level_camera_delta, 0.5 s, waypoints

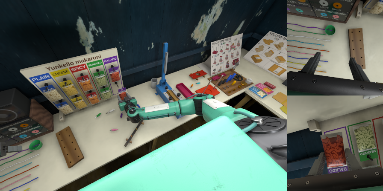R -137 639 517, -44 22 87, -90 -8 -44, 50. L -540 515 115, -15 94 31, 90 0 43, 73. Base. Camera 748, 1 77 63, 100 -1 0

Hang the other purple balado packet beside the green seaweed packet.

R483501507510498494499 L500500500 B500500500
